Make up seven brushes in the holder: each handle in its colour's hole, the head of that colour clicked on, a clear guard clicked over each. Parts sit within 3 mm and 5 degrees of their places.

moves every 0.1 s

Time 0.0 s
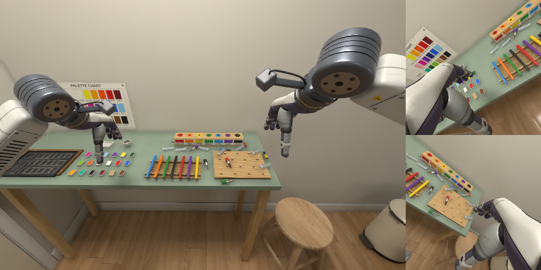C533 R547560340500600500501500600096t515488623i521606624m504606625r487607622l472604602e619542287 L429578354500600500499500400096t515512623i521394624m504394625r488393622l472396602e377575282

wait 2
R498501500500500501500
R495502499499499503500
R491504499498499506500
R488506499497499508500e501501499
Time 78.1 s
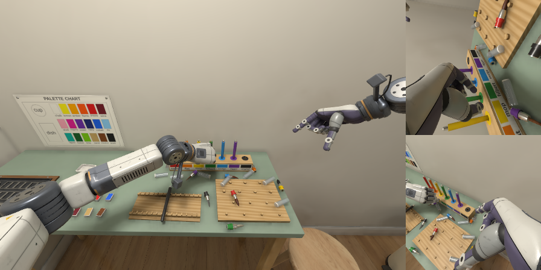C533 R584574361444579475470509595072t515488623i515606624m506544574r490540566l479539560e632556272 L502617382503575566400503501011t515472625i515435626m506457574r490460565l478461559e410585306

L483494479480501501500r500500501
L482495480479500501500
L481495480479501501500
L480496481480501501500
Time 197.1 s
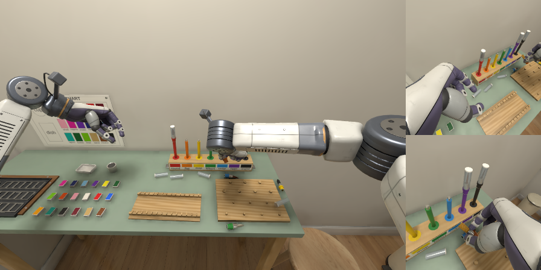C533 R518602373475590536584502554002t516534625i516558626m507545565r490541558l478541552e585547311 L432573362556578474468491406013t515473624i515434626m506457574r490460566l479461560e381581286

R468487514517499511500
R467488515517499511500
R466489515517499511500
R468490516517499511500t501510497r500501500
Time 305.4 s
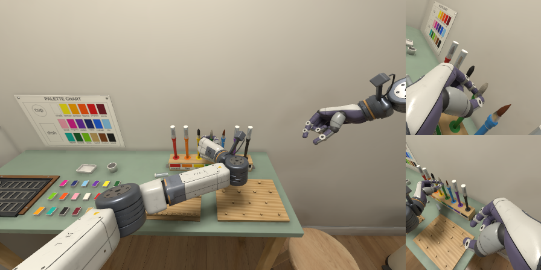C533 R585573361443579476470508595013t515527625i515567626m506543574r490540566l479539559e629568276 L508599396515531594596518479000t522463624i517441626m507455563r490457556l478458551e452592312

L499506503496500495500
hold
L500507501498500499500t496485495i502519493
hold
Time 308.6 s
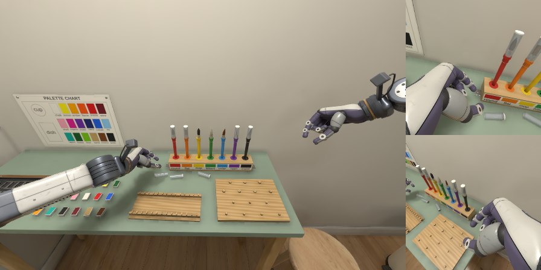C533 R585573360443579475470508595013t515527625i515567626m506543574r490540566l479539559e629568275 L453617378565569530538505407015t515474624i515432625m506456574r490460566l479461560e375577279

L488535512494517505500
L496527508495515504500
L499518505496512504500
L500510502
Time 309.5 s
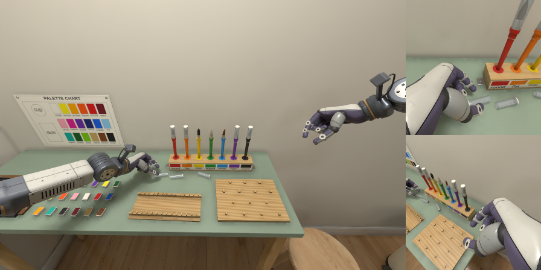C533 R585573360443579475470508595013t515527625i515567626m506543574r490540566l479539559e629568275 L451627380566575512517500402015t515474624i515432625m506456574r490460566l479461560e378571284

L501511501
L501514501
L501514501
L502512501500499500500
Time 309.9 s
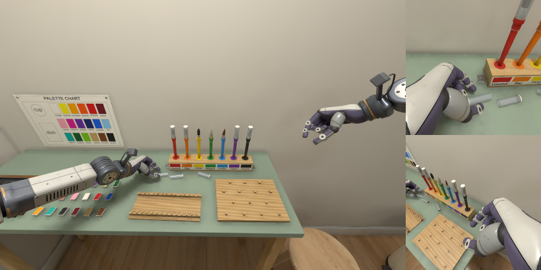C533 R585573360443579475470508595013t515527625i515567626m506543574r490540566l479539559e629568275 L452632380566575511517500402015t515474624i515432625m506456574r490460566l479461560e379574285

L502509500t500495500i500504500
L501506500
L500503500t500495500i500504500
Lt500496500i500504500e500497501
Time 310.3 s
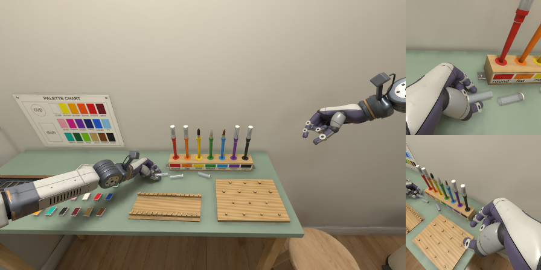C533 R585573360443579475470508595013t515527625i515567626m506543574r490540566l479539559e629568275 L452635380566574512518500402008t515469624i515436625m506456574r490460566l479461560e380576286

Lt500496500i500504500
Lt500496500i500502500
L500499500t500497499i500503499m500500499
L500492500500501502500t500493497i501508497m500500497r500500498l500500498
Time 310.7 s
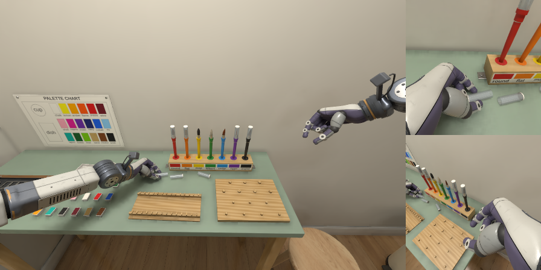C533 R585573360443579475470508595013t515527625i515567626m506543574r490540566l479539559e629568275 L452635380566575512518500402005t515467625i515437626m506456574r490460566l479461560e379575286

L500484498501502505500t501490496i502511496r500500497
L502472495502504510500m500500497r500500497l501500497
L503464492503505515500t501489497m500500497r500500497
L506458489503506518500m500500497r500500497l501499498
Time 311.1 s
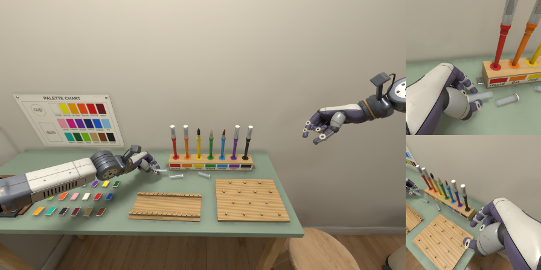C533 R585573360443579475470508595013t515527625i515567626m506543574r490540566l479539559e629568275 L452625378556582511513504401004t515466624i516439625m506456570r490460562l479461557e378569285

L507457486503507518500m500500497r500500497l500500498e498472502
L509457486503507518500
L510456486503507519500m500500497r500499497l500500498
L513457486503507519500
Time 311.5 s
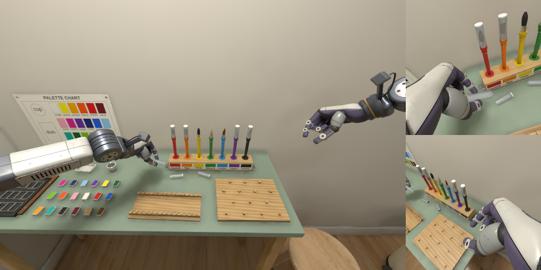C533 R585573360443579475470508595013t515527625i515567626m506543574r490540566l479539559e629568276 L455607373533594511502511401004t515466624i516439625m506456567r490460559l479460554e378558286

L515458487503507518500m500500497r500499498l500499498
L519460489503507518500
L521460491503507518500m500499497r499499498l500499498e521470518
L525461494503506518500
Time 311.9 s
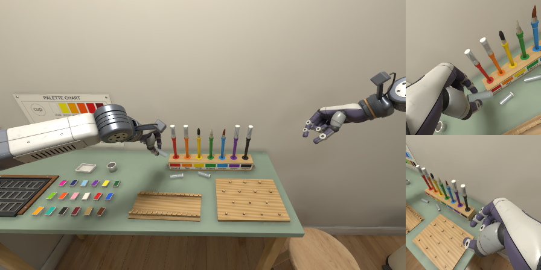C533 R585573360443579475470508595013t515527625i515567626m506543574r490540566l479539559e629568275 L461590368509599514489515402004t515466624i516439625m506456564r490459557l478459552e383547292

L528463497503506518500
L532468501503507519500r500498499l500499499
L535470506503507519500
L537476512503506518500e549473523
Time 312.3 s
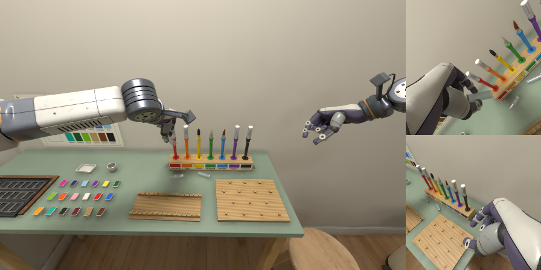C533 R585573360443579475470508595013t515527625i515567626m506543574r490540566l479539559e629568275 L473576368484597518476514404004t515466624i516439625m506455563r490457555l478458551e398536301

L538482517503506518500e552476521
L538489522504507519500e554483519
L536495527504507518500e555490517
L532502532504507518500e555496515
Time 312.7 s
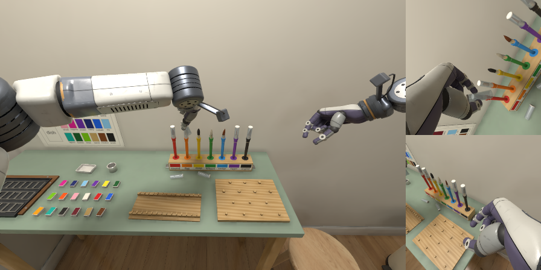C533 R585573360443579475470508595013t515527625i515567626m506543574r490540566l479539559e629568275 L487571377461589525463510407004t515466624i516439625m506455563r490457555l478458551e420528309

L528507535504507518500
L521512535504507518500
L515514532504507517500
L508513525503506515500
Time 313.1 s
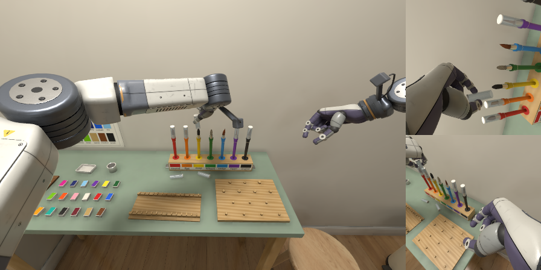C533 R585573360443579475470508595013t515527625i515567626m506543574r490540566l479539559e629568275 L496574392443575533453503412004t515466624i516439625m506455563r490457555l478458551e439531314

L504510518503505512500
L500506509502503507500
hold
hold
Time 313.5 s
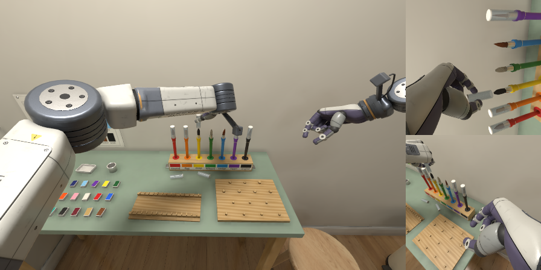C533 R585573360443579475470508595013t515527625i515567626m506543574r490540566l479539559e629568275 L497576396436567538449500414004t515466624i516439625m506455563r490457555l478458551e445533314

Lt502490497
hold
L500502500
L500504500502500499500
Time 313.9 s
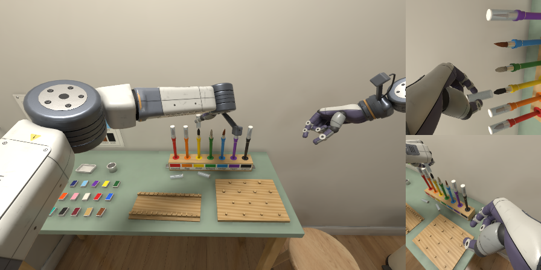C533 R585573360443579475470508595013t515527625i515567626m506543574r490540566l479539559e629568275 L497577396436567538449500414005t516466624i516439625m506455563r490457555l478458551e444533314

L500508500
L500512500501500499500
L500515500e500504501
L500515500
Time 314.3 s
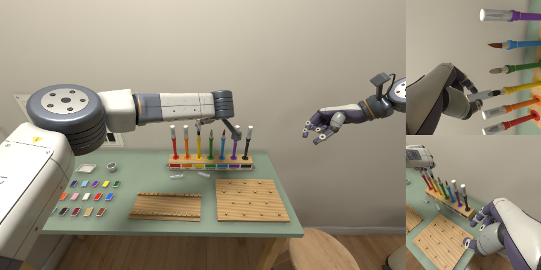C533 R585573360443579475470508595013t515527625i515567626m506543574r490540566l479539559e629568275 L497581397437567539449502414005t516466624i516439625m506455563r490457555l478458551e444535315

L500515500
L500516499
L500512500
L500506500
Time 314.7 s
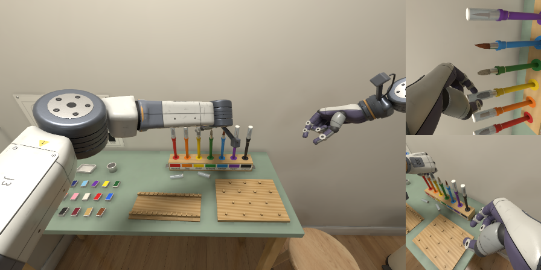C533 R585573360443579475470508595013t515527625i515567626m506543574r490540566l479539559e629568275 L497587396437567539449502414005t516466624i516439625m506455563r490457555l478458551e444537316

hold
hold
hold
L500502500t502484494i502515495m500500501r500500501l501500501
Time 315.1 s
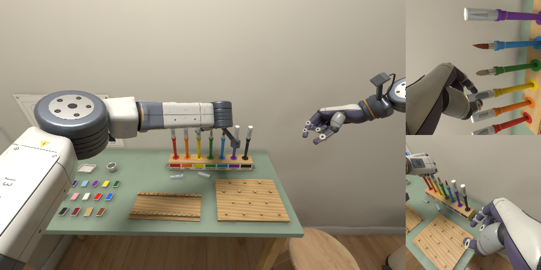C533 R585573360443579475470508595013t515527625i515567626m506543574r490540566l479539559e629568275 L497587396437567539449502414004t516466624i516439625m506455563r490457555l478458551e444538316

L500505500t503479492i503519493
L500507500502500499500t502479492i503520493
L500507500504500498500
L499510500507500496500i503520492m500500499r500500499
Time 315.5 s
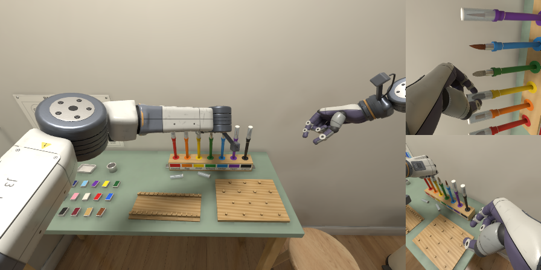C533 R585573360443579475470508595013t515527625i515567626m506543574r490540566l479539559e629568275 L497589397438567542449507414003t515465623i516439625m507455563r490457556l478458551e443539316

L499513499509500494500l500500499
L499512499506500495500
L499509500501500498500t507481493
L499504502496500502500
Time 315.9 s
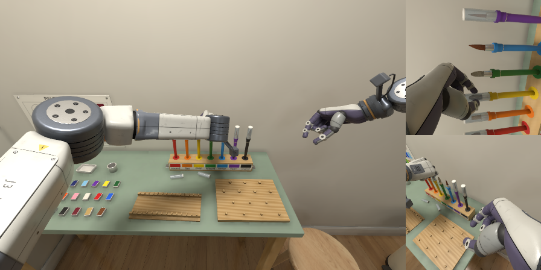C533 R585573360443579475470508595013t515527625i515567626m506543574r490540566l479539559e629568276 L497591397442566547449516415002t511464623i516439625m507455562r490457556l478458551e441540317

L500500502492500504500t510481493
L500500502e507494499
L500501501497500501500e504495499
Le501499500
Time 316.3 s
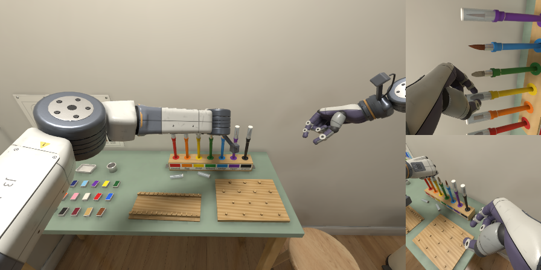C533 R585573360443579475470508595013t515527625i515567626m506543574r490540566l479539559e629568275 L497590397439567543449509415003t514465623i516439625m507455562r490457556l478458551e443538316

L499502500
hold
hold
L499500501
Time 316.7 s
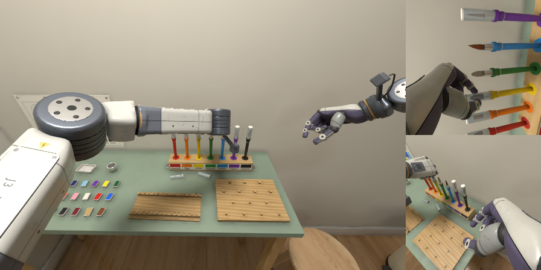C533 R585573360443579475470508595013t515527625i515567626m506543574r490540566l479539559e629568276 L497590397439567543449508415003t514465623i516439625m507455562r490457556l478458551e443539316

Lt504490497i501510497
Lt499500500i500501500
Lt500502500i500498500
Lt500504500i500496500
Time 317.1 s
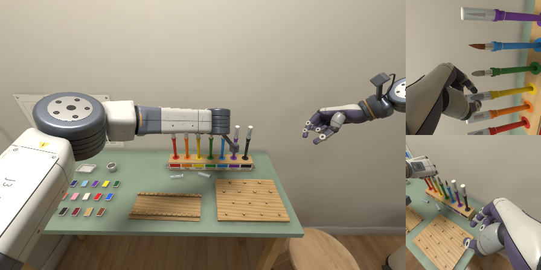C533 R585573360443579475470508595013t515527625i515567626m506543574r490540566l479539559e629568275 L497590397439567543449508414006t513467624i516437625m507455562r490457556l478458551e443538316

L500500500t501507500i500494500m500500502r500501502l500501501
Lt501508500i499494500m500501506r500504504l501503503
Lt501505500i499497500r500501505l500501504
Lm500500506r500501503l500501503
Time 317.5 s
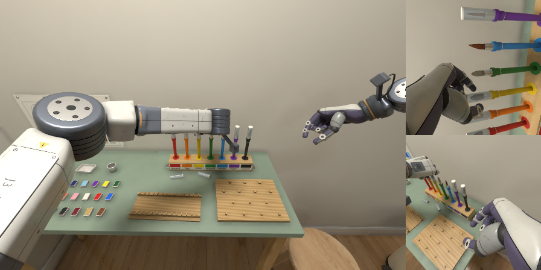C533 R585573360443579475470508595013t515527625i515567626m506543574r490540566l479539559e629568275 L497590396439567543449508414016t514474624i515431625m507456567r490460559l478460553e443538316

L502497498t501497500i500502500m500500507r500500507l501501506
L507492495t501490499i501508499m500500504r500501504l501501504
L514488489t500497500i500504499m500500503r500500504l501500504
L522487482t500503501i500499501
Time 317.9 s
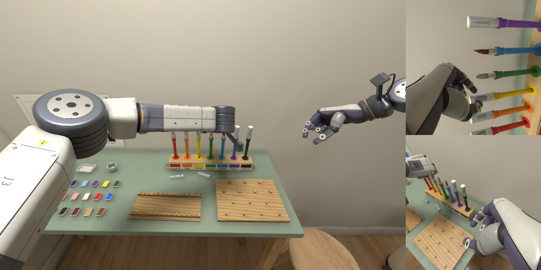C533 R585573360443579475470508595013t515527625i515567626m506543574r490540566l479539559e629568275 L500587393439567543449508414008t515469623i516436624m507456573r490460565l479461559e444537316

L525499477499499500500i499496501l500500501
L524520474497497500500
L517540476496495499500
L509551481496494498500e510532505
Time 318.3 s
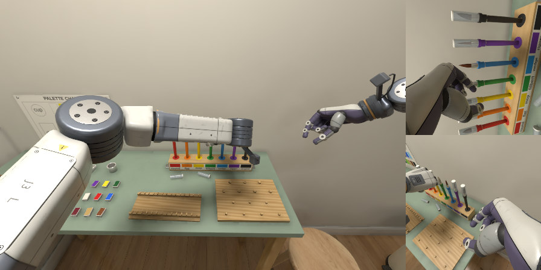C533 R585573360443579475470508595013t515527625i515567626m506543574r490540566l479539559e629568275 L509596383438569537453506412014t515473624i515433625m507456574r490460566l479461560e451540316

L502555486496495498500e504543506
L498556490496495498500e500546504
Re500501499 L497552493496495498500e501545502
L497544496496495498500e500543499
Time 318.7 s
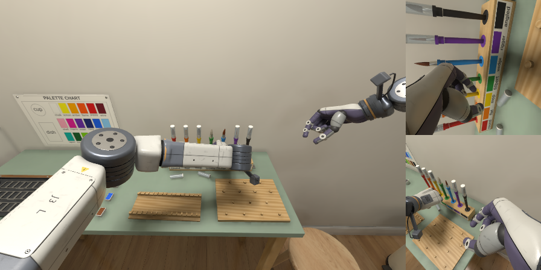C533 R585573360443579475470508595013t515527625i515567626m506543574r490540566l479539559e629568275 L508618379438573529460502408014t515474625i515433625m507456574r490460566l479461560e452558318

L497534498497496498500e500539498
L497525499e500528498
L498516500e498516498
L499506500500500500500
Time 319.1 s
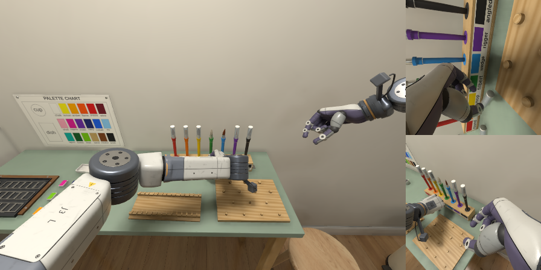C533 R585573360443579475470508595013t515527625i515567626m506543574r490540566l479539559e629568275 L507628379438574525462500407014t515474625i515433625m507456574r490460566l479461560e452570317

hold
hold
hold
hold
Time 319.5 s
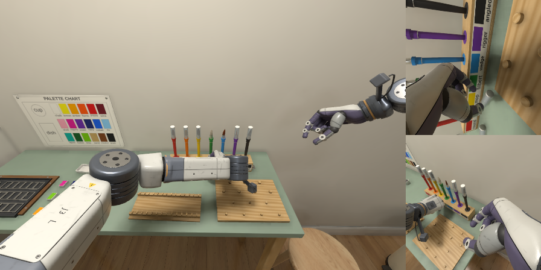C533 R585574360443579475470508595013t515527625i515567626m506543574r490540566l479539559e629568275 L507628378438574525463500407014t515474625i515433625m507456574r490460566l479461560e452570317

hold
hold
hold
hold
